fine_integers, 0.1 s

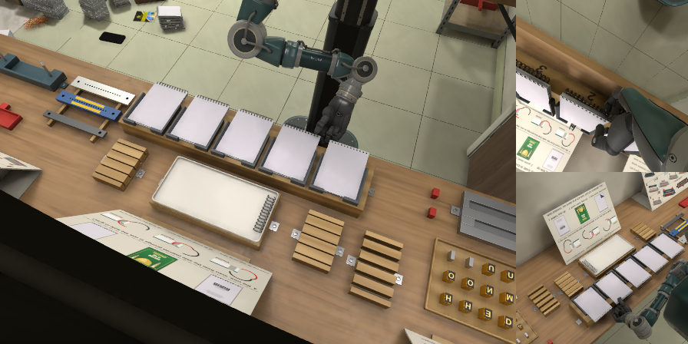R 383 26 64, 98 -21 7, 6 -2 -100, 12, tips 17 28 106, 17 66 108, 7 44 74, -10 40 66, -21 39 59. Base. Camera 935 83 817, -46 -18 -87, -38 93 1
38320,2641,6423,-10604,13067,-14028,1242,1737,2754,10643,1744,6623,10755,657,4367,7443,-961,3998,6607,-2114,3898,5939,0,0,0

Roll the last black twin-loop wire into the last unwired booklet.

38544,2711,6527,-10497,12882,-14027,1288,1737,2695,10697,1742,6620,10756,656,4373,7460,-967,3998,6615,-2091,3895,5939,0,0,0
